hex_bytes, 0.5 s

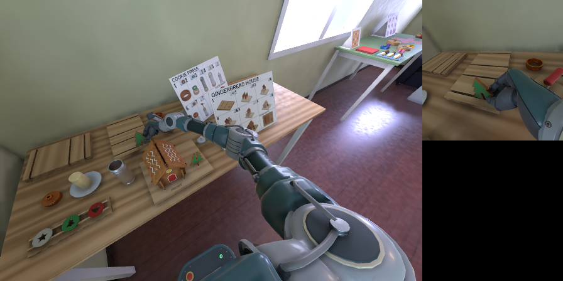R -341 546 491, -59 71 -38, -54 0 84, 1, tips 15 38 124, 21 54 125, 3 54 125, -10 40 66, -21 39 59. Base. Head -26 49. Camera 599, 0 75 66, 100 0 0

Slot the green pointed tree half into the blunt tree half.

8D680869B7BE807849FFF800800800800800800800800800800800800800800800800800800800800
